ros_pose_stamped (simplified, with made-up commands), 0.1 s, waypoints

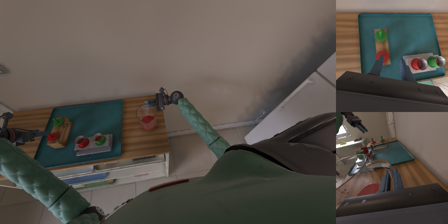R 699 -128 113, 33 91 -25, 94 -33 4, 9. L 679 429 194, 47 -30 -83, -54 -84 0, 42. Base. Camera 127 -30 824, 53 -24 -82, -41 -91 0
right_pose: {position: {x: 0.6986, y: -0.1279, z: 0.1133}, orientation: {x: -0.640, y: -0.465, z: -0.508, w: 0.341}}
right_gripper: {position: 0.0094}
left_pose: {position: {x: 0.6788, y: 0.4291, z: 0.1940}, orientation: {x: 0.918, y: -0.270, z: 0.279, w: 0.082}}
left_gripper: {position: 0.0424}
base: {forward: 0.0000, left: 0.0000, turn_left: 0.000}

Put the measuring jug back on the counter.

right_pose: {position: {x: 0.6980, y: -0.1387, z: 0.0982}, orientation: {x: -0.642, y: -0.462, z: -0.505, w: 0.345}}
right_gripper: {position: 0.0000}
left_pose: {position: {x: 0.6782, y: 0.4302, z: 0.1935}, orientation: {x: 0.918, y: -0.271, z: 0.279, w: 0.082}}
base: {forward: 0.0001, left: 0.0002, turn_left: 0.000}
